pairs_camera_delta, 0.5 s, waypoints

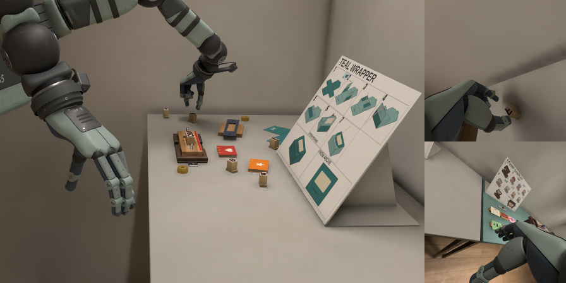R -149 68 686, -5 95 32, 85 20 -48, 81, tips 13 -10 103, 18 89 104, 3 90 105, -11 90 102. L -61 -115 1629, -5 95 30, 71 24 -66, 22, tips 12 -15 105, 13 -63 105, 5 -37 62, -9 -34 55. Base. Camera 461, 4 -95 -31

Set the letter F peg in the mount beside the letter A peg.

R: position x=+0 y=+0 z=+0 rotation rx=+0.3 ry=-0.5 rz=-0.3 | L: position x=+0 y=+32 z=+12 rotation rx=+0.0 ry=+0.1 rz=+0.2 grip=-3 thumb thumb_x=+0 thumb_y=-3 thumb_z=-1 index index_x=+0 index_y=+2 index_z=+0 middle middle_x=+0 middle_y=+0 middle_z=+0 ring ring_x=+0 ring_y=+0 ring_z=-1 | base forward=+0 left=+0 turn_left=+0.0
